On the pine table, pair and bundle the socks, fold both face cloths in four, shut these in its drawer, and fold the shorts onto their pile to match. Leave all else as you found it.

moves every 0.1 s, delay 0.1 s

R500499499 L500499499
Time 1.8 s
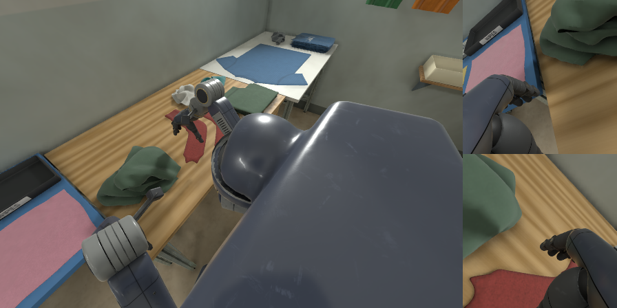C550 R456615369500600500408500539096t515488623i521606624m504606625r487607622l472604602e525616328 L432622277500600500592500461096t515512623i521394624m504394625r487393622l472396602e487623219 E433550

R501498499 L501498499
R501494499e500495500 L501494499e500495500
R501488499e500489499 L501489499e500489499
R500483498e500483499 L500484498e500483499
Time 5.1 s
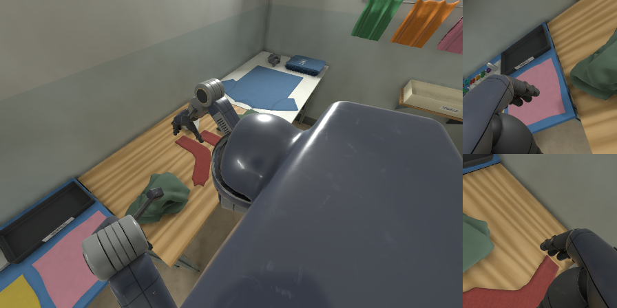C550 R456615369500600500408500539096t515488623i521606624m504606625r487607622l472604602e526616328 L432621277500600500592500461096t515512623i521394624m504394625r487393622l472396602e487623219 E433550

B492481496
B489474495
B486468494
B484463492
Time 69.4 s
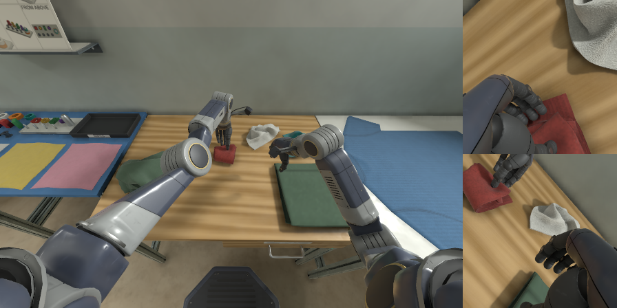C549 R542619346500600500475500597055t515512624i521582625m504582625r487582622l472584609e590615274 L495639386503589455505455411036t515479624i521428625m504428625r487428622l473426610e473574311 E500549

L499499498
hold
hold
hold
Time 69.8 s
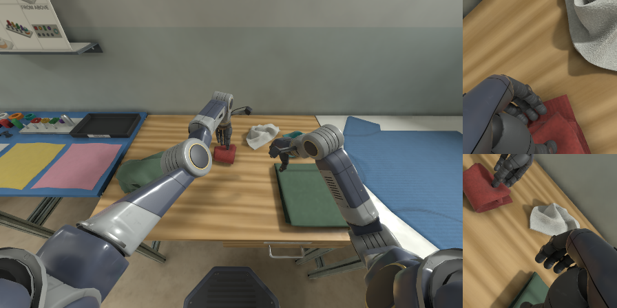C549 R542619346500600500475500597055t515512624i521582625m504582625r487582622l472584609e590615274 L495639387502590456505456410036t515478624i521428625m504428625r487428622l473426610e473575310 E500549

L498498498
L499495500501501500500
L499492501502501500500
L498487502503501500500
L498484503504502500500
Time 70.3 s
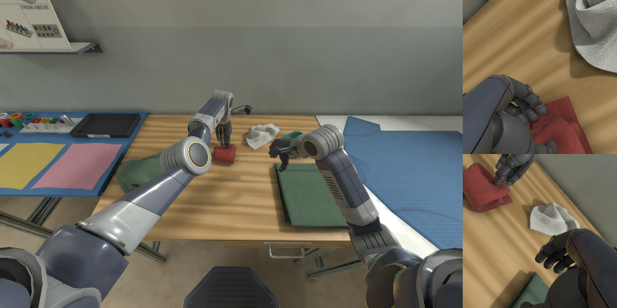C549 R542619346500600500475500597055t515512624i521582625m504582625r487582622l472584609e590615274 L495638388502590457504457410036t515478624i521428625m504428625r487428622l473426610e473575310 E500549

L498482502505502500500
L497483499506502500500
L496484498506503500500
L494484497506504499500
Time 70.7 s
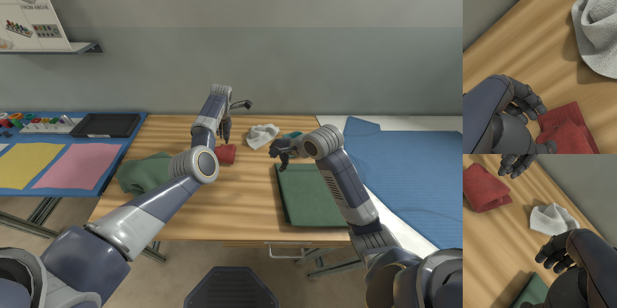C549 R542619346500600500475500597055t515512624i521582625m504582625r487582622l472584609e590615274 L494630390501594465501465406036t515478624i521428625m504428625r487428622l473426610e480581306 E500549

L491485494506505499500e512513488
L488486490507506499500
L482486485508506499500
L477487480508506499500
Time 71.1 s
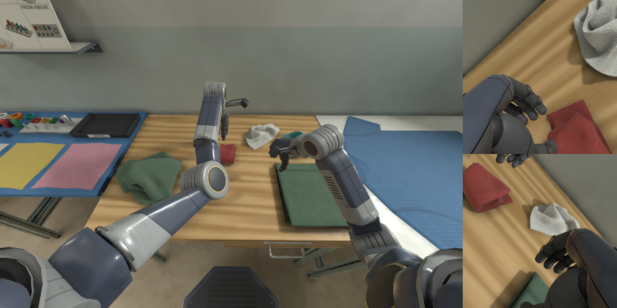C549 R542619346500600500475500597055t515512624i521582625m504582625r487582622l472584609e590615274 L490624388500597474494474404036t515478624i521428625m504428625r487428622l473426610e484587301 E500549

L473487477508506499500
L469488473507506499500
L465489469507505499500
L462489466507505499500
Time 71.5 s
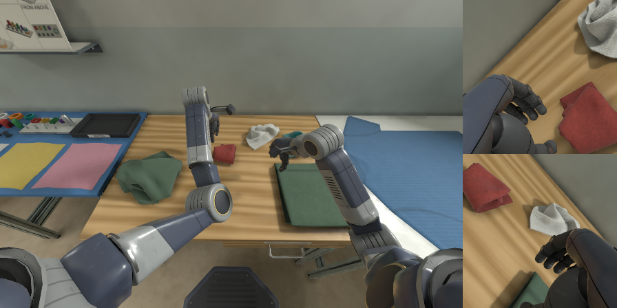C549 R542619346500600500475500597055t515512624i521582625m504582625r487582622l472584609e590615274 L477618377500599488484488402036t515478624i521428625m504428625r487428622l473426610e485601290 E500549

L460490464507506499500
L461492464507506499500
L469494471505504499500
L478496480502502499500e495504498
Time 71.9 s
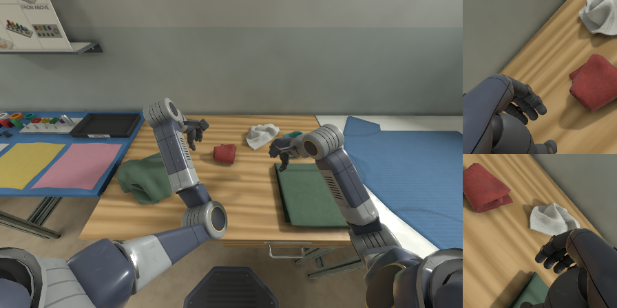C549 R542619346500600500475500597055t515512624i521582625m504582625r487582622l472584609e590615274 L463615363500600499476499403036t515478624i521428625m504428625r487428622l473426610e482609286 E500549

L489498490501501500500
hold
hold
hold
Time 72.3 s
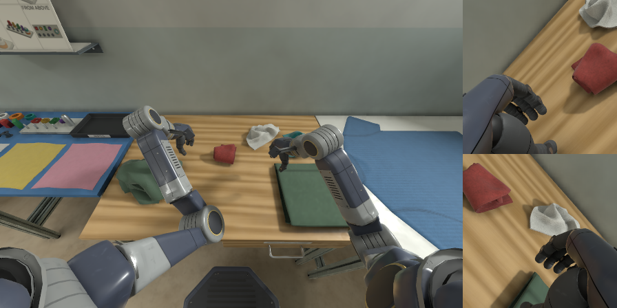C549 R542619346500600500475500597055t515512624i521582625m504582625r487582622l472584609e590615274 L457614358500600502474502404036t515478624i521428625m504428625r487428622l473426610e481611284 E500549

hold
hold
L499500500
L499500501
hold
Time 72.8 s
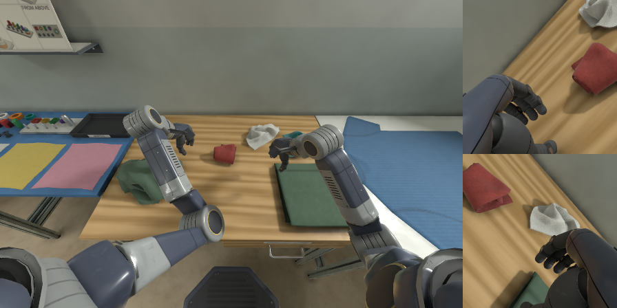C549 R542619346500600500475500597055t515512624i521582625m504582625r487582622l472584609e590615274 L457614359500600501474501403036t515478624i521428625m504428625r487428622l473426610e481610285 E500549

hold
hold
R496500509501501500500t500505500i500492500m500495500r500495500l501494500
R493500520502502500500i500490500
R489502533502504500500t500505500i500495500m500495500r500495500l500494500
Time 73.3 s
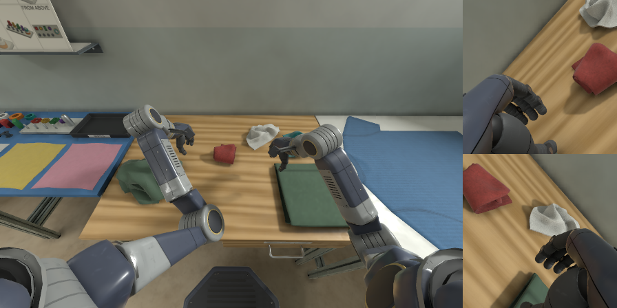C549 R542620348500600500475500597053t515513624i521580625m504581625r487581622l472583609e590614275 L457614359500600501474501403036t515478624i521428625m504428625r487428622l473426610e481610285 E500549

R486504543503506500500t500504500i500496500m500495500r500495500l500495500
R485506546503506500500t500504500m500495500r500495500
R485508544504506501500t500504500e487487525
R486510540504507501500i500498500m500499500
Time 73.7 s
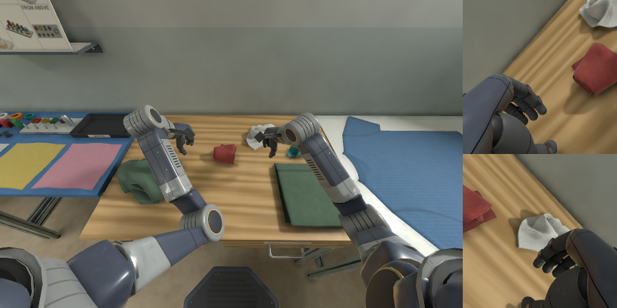C549 R536622368500600503483497599038t515519624i521572625m504573625r487574622l473575609e584608289 L457614359500600501474501403036t515478624i521428625m504428625r487428622l473426610e481610285 E500549

R488511535504507501500t500510498i500494499m500498499
R490512529505507501500t500501500i500501500m500499500
R492514524505506500500i500502500m500500501
R493517518504505500500m500501501
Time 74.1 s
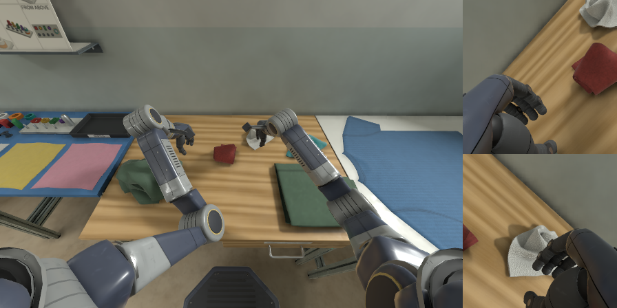C549 R531627382499600508493492599029t515526623i521569625m504571625r487573622l473575609e579606294 L457614359500600501474501403036t515478624i521428625m504428625r487428622l473426610e481610285 E500549

R495520514503504500500
R496523511503503500500
R496524508
R498521504502501500500e497503498
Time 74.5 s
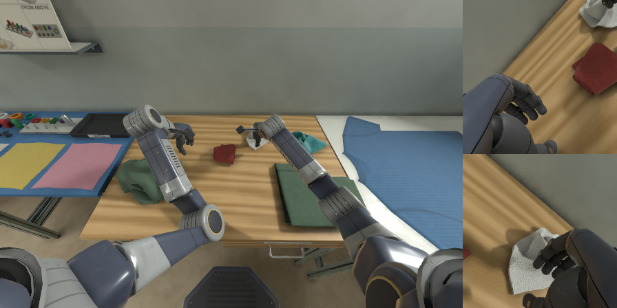C549 R529636390500599512499488599035t515522624i521572625m504572626r487573622l473575609e574607295 L457614359500600501474501403036t515478624i521428625m504428625r487428622l473426610e481610285 E500549

R499516501502501500500
R500513500501501500500
R499511499
R500508499
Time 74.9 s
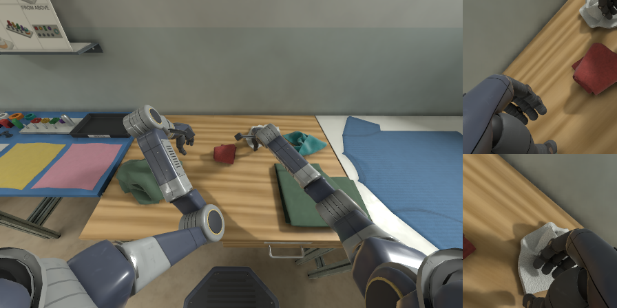C549 R528645391500599514500486599035t515522624i521572625m504572626r487573622l473575609e573609294 L457614359500600501474501403036t515478624i521428625m504428625r487428622l473426610e481610285 E500549

R500506499
hold
hold
hold
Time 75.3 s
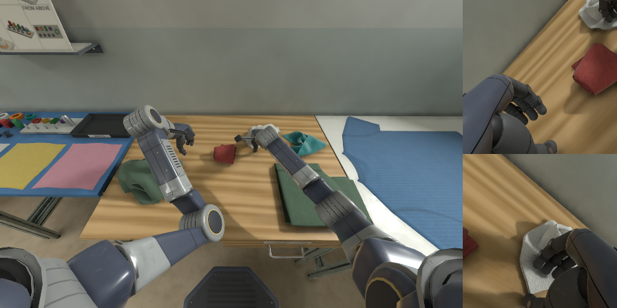C549 R528646392500599514500486599034t515523624i521572625m504572626r487573622l473575609e573609294 L457614359500600502474502403036t515478624i521428625m504428625r487428622l473426610e481610285 E500549

Rt500504500i500495500m500494499r500495500l500495500
hold
R501505499i500495500r500495500l500495500
Rt500504500i500495500m500496500r500495500l500495500
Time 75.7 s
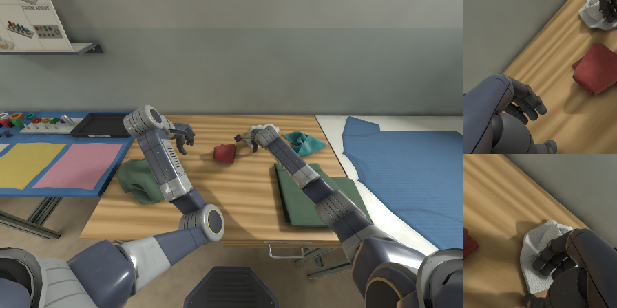C549 R528646392500599514500486599030t515523624i521568625m504568625r487569622l473571609e573609294 L457614359500600501474501403036t515478624i521428625m504428625r487428622l473426610e481610285 E500549

Ri500495500m500496500r500495500l500495500
Rt501500500i500495500m500496500r500495500l500495500
Ri500495500m500496500r500494500l500495500
Ri500495500m500496500r500494500l500495500
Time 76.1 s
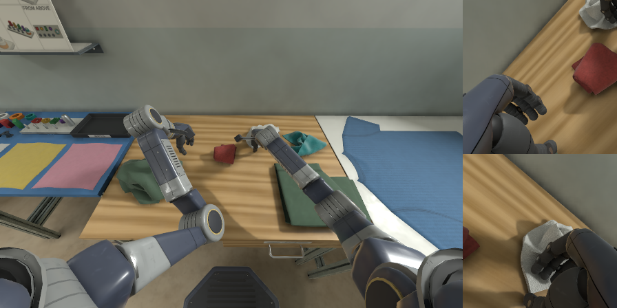C549 R528646392500599514500486599024t515523624i521562625m504563625r487563622l472565609e573609294 L457614359500600501474502403036t515478624i521428625m504428625r487428622l473426610e481610285 E500549

Ri500495500m500496500r500494500l500495500
Ri500495500m500496500r500494500l500495500
Ri500494500m500496500r500494500l500495500
Ri500494499m500496500r500494500l500495500
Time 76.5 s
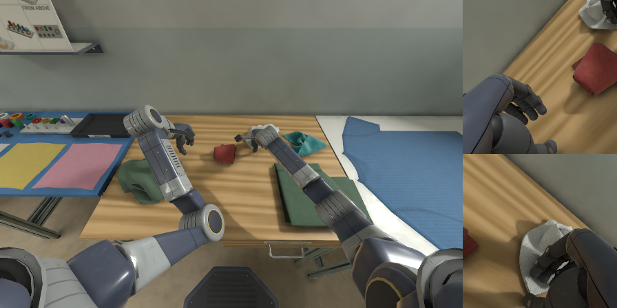C549 R528646392500599514500486599020t515523624i521557626m504558625r487556622l472559609e573609294 L457614359500600501474501403036t515478624i521428625m504428625r487428622l473426610e481610285 E500549

Ri500494499m500496500r500494500l500495500
Ri500495499m500496500r500495500l500495500
Rm500495500l501495500
Ri500497499m500495500
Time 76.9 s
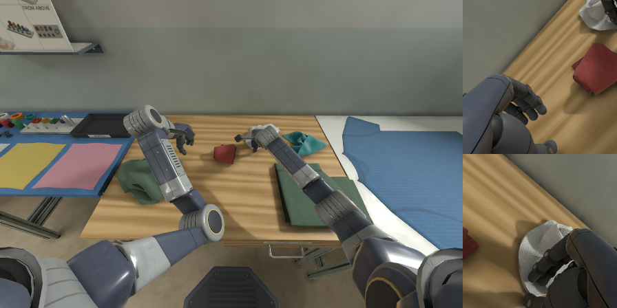C549 R528646392500599514500486599013t515523624i521549625m504553625r487548622l472552609e573609294 L457614359500600501474501403036t515478624i521428625m504428625r487428622l473426610e481610285 E500549

Rm500495500
Rt500510499m500499499
Rt502524494i499492497m500497497
Rt503536488i498486494m501493496
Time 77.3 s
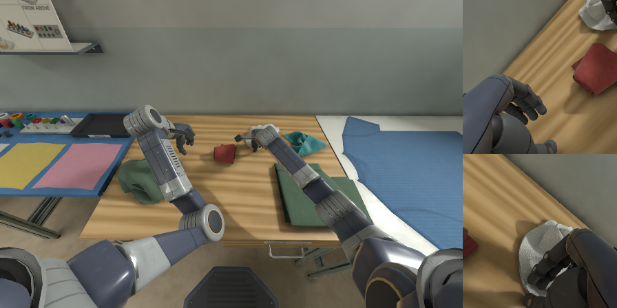C549 R528646392500599514500486599009t515523624i521547624m504548625r487547622l473549609e573609294 L457614359500600501474501403036t515478624i521428625m504428625r487428622l473426610e481610285 E500549

Rt504532486i498485492m501492496
Ri498484491m501492497
Rt505523489m500493497
hold
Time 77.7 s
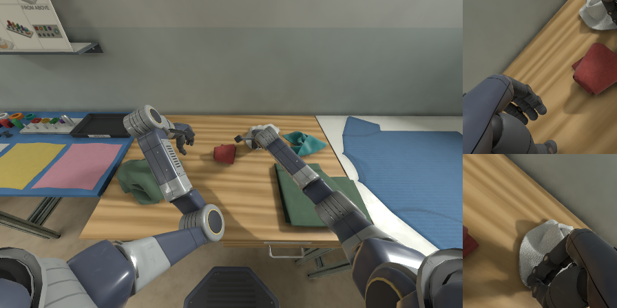C549 R528646391500599514500486599000t514542620i521546624m506544623r487547622l473549609e573610294 L457614359500600501474501403036t515478624i521428625m504428625r487428622l473426610e481610285 E500549

Rm499494497
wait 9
R500499499t503519492i498486493m499496498r500503500l499502501
R500495499t502503499i500506501m498509501r499514502l497512502
R499488499t500483504i501522502m498527503r499521501l498525501
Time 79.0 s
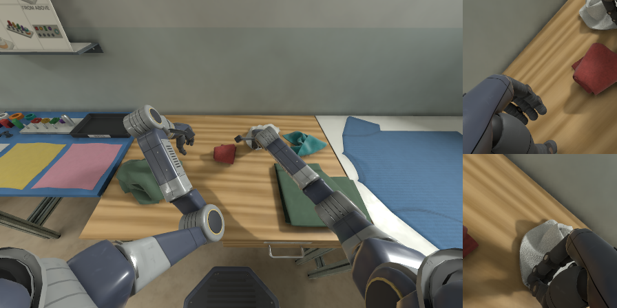C549 R528646391500599514500486599000t515542621i521547624m506544623r487547622l473549609e573609294 L457614359500600501474501403036t515478624i521428625m504428625r487428622l473426610e481610285 E500549

R500482499t500474504i500525501m499527502r500522500l500526499
R500484498501503500500i500521500m499523501r501514499l502517498
R500489498502506500500i499512499m500511499r501509499l502508499
R498493499503510499500r500506499l501503499
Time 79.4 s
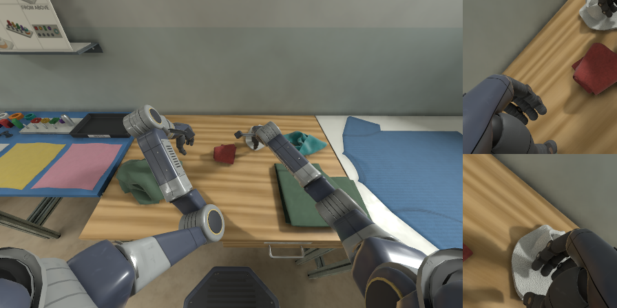C549 R528640391501599515502485599036t515521624i522571626m504571626r487571623l471576610e573608294 L457614359500600501474501403036t515478624i521428625m504428625r487428622l473426610e481610285 E500549

R497496499503514498500m500502500
R496497498503515498500
R497496498504515498500r500501500
R497496499504515498500e487495508
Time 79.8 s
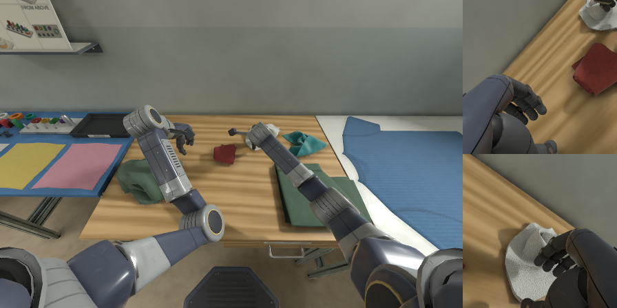C549 R527638391506598519520481596045t515516624i521577625m504577625r487577622l472579609e569608296 L457614359500600501474501403036t515478624i521428625m504428625r487428622l473426610e481610285 E500549

R496497499504515498500e486493510
R495498499504515498500
R494498499504514498500
R494498499503514498500
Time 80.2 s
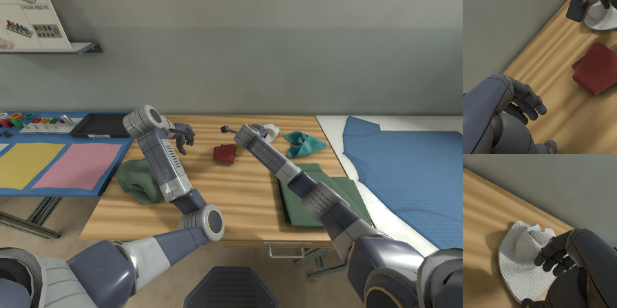C549 R526637391514596523544473586045t515516624i521577625m504577625r487577622l472579609e560606300 L457614359500600501474501403036t515478624i521428625m504428625r487428622l473426610e481610285 E500549

R494498499503515498500
R493499499504515498500
R493499499504513498500
R495499499503510499500
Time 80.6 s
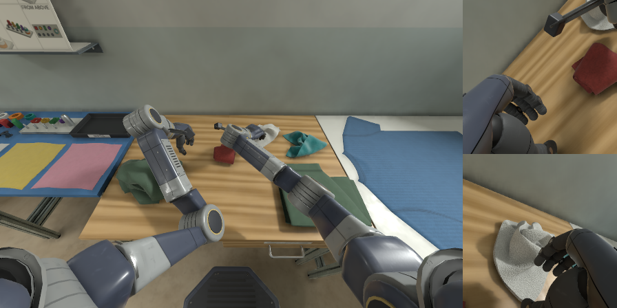C549 R523637391521595524559468574045t515516624i521577625m504577625r487577622l472579609e553603303 L457614359500600501474501403036t515478624i521428625m504428625r487428622l473426610e481610285 E500549

R497499498502507499500
R499499498
hold
hold
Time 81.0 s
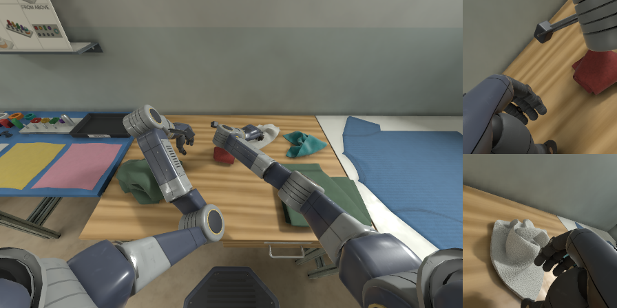C549 R522636391525594524567465566045t515516624i521577625m504577625r487577622l472579609e547601304 L457614359500600501474501403036t515478624i521428625m504428625r487428622l473426610e481610285 E500549

R503500502499500502500t500492500i500509500m500509500r500509500l500508500
R507500506497500503500t500489500i500512500m500512500r500512500l500512500
R512501510495500505500
R516502512494500506500
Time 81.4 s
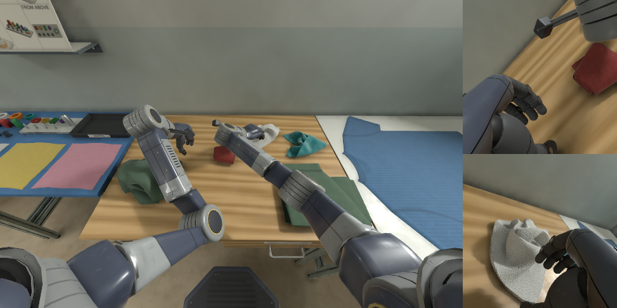C549 R523637392523595522567468567059t515510625i521584625m504584625r487584622l472587609e547600305 L457614359500600501474501403036t515478624i521428625m504428625r487428622l473426610e481610285 E500549

R517504512493500507500i500501500
R514504511493500508500
R510504508493500508500
R508504506494500507500
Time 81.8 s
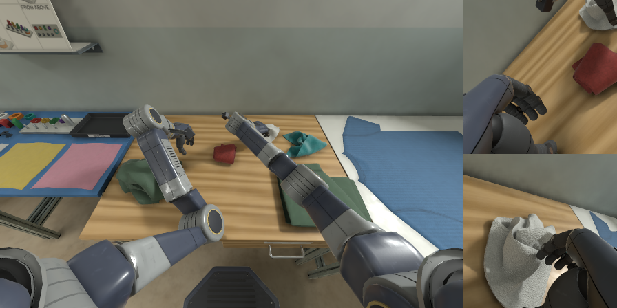C549 R530639398513599512570483569068t515505624i521588625m504589625r487589622l472591609e549596307 L457614359500600501474501403036t515478624i521428625m504428625r487428622l473426610e481610285 E500549

R505506503496500504500
R503506501498500502500
R502507500
R501508500499500501500
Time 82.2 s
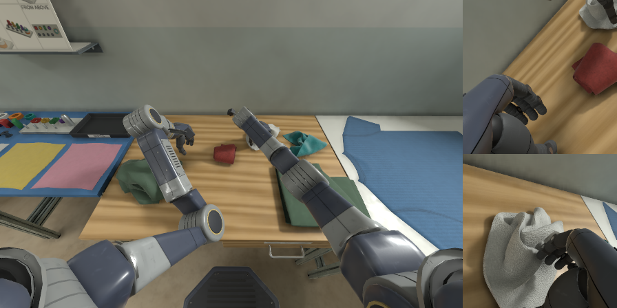C549 R532642400505600505571493570068t515505624i521588625m504589625r487589622l472591609e548593308 L457614359500600501474501403036t515478624i521428625m504428625r487428622l473426610e481610285 E500549

R501509499499500502500
R500508499
R501507498499500501500
R500506498m500499500
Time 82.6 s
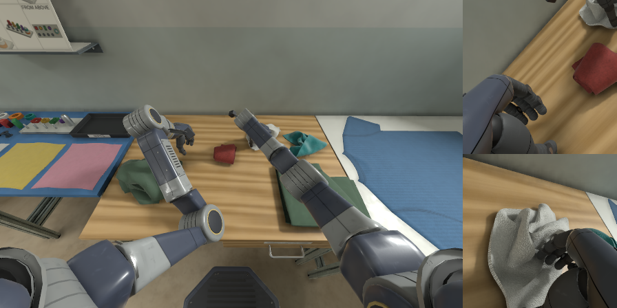C549 R532645400504600504571495570069t515505624i521589625m504589625r487589622l472591609e547593309 L457614359500600501474501403036t515478624i521428625m504428625r487428622l473426610e481610285 E500549

R500506498
R501505498
R501505498
Rm500498500
Rt500504500i501495500m500495500r500496500l500496501
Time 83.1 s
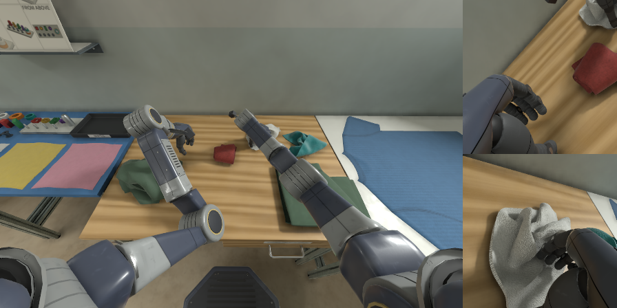C549 R532645401503600504571495570069t515505624i521589625m504589625r487589622l472591609e547593309 L457614359500600501474501403036t515478624i521428625m504428625r487428622l473426610e481610285 E500549

Rt500505500i500494500r500495500l500495501
Rm500495500r500495500l500495500
Rt500505500i500494500m500495500r500495500l500496500
Rt501505500i500494500m500495500r500495500l500496500
Rt501505500m500495500r500495500l500496500
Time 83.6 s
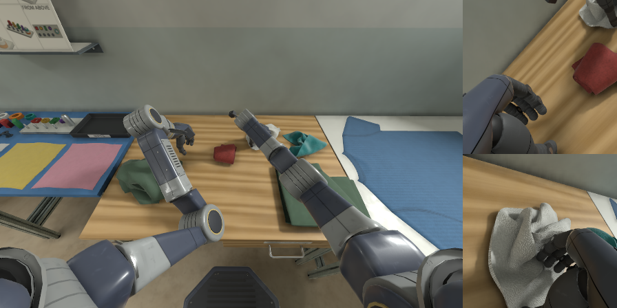C549 R532646401503600504571495570060t514508624i520584625m504583625r487581622l472583609e547593309 L457614359500600501474501403036t515478624i521428625m504428625r487428622l473426610e481610285 E500549

Rt501505500i501494500m500495500r500495500l500496500
Rt501506500m500495500r500495500l500496500
Ri500495500m500495500r500495500l500496500
Rt500506500i500495500m500495500r500495500l500496500
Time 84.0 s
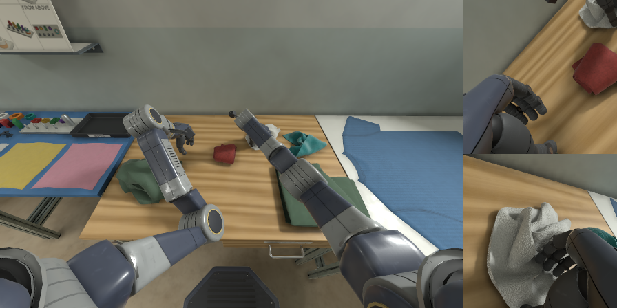C549 R532646401503600503571496570054t515510624i521580625m504578625r487576622l472579609e547593309 L457614359500600501474501403036t515478624i521428625m504428625r487428622l473426610e481610285 E500549

Rt500506500m500495500r500495500l500496500
Ri500495500m500495500r500495500l500496500
Rt500506500i500495500m500495500r500495500l500496500
Rm500495500r500495500l500495500
